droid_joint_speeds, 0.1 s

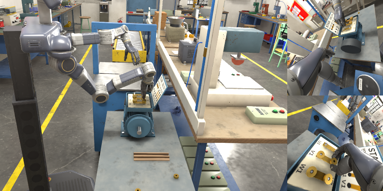R joints -22 47 35 77 11 -107 -70, 550 -94 995, -1 -1 -100, 37 93 -1, 19, tips 15 30 123, 24 64 125, 6 64 124, -10 40 63, -21 39 57. L joints -3 95 95 51 -63 -106 -113, 593 299 1093, 0 0 -100, -34 94 0, 96, tips 15 12 123, 21 -106 124, 4 -106 125, -13 -107 122, -28 -104 102. Torso joints 660. Base. Camera 10 -1350 1631, 36 83 -42, 93 -37 5

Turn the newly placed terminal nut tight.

[-0.77, -0.47, 0.33, 0.91, -0.79, 0.86, 1.89, 0.97, 0.000, 0.000, 0.000, 0.000, 0.000, 0.000, 0.000, 0.000, 0.000, 0.000, 0.000, 0.000, -0.002, 0.001, -0.011, 0.00, -0.01, 0.00, -0.01, 0.00, 0.01, 0.00, 0.00, 0.000, 0.000, 0.000, 0.000, 0.000, 0.000, 0.000, 0.000, 0.000, 0.000, 0.000, 0.000, 0.000, 0.000, 0.000, 0.005, 0.000, 0.000, 0.00]
